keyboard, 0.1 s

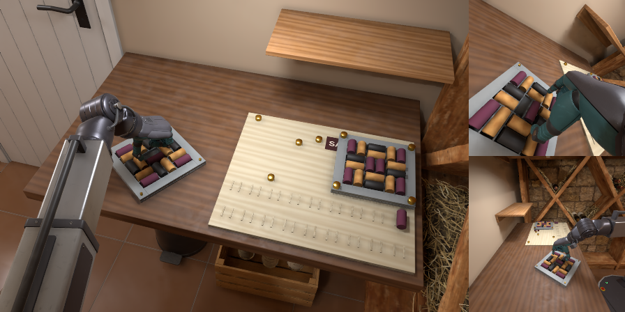R -204 803 728, -1 100 0, 77 0 63, 46, tips 15 1 121, 15 91 122, 7 34 81, -8 30 71, -18 31 64. Base. Camera 1725, 0 75 66, 100 0 0

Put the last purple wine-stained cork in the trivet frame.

> d21 r2 s7 q1 x6 thumb 0 2 0 ring 0 0 1
